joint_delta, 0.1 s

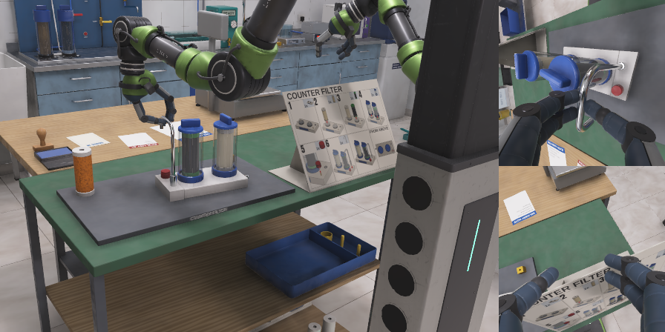R joints 12 -4 136 37 -93 97, 512 -248 367, 55 -16 -82, -28 -96 0, 55, tips 0 -37 145, 12 35 146, -12 35 146. L joints 15 22 83 -5 -105 -114, 559 285 219, -11 -57 -81, 7 81 -58, 4, tips 0 11 144, 12 -10 146, -12 -11 146. Torso joints 835. Base. Camera -613 861 605, 75 -55 -37, -58 -82 4

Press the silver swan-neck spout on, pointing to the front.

R500500501500499501501t500499500i500500500m500500500 L498500505498492500496t500489496i500514493m500511496 B500500500
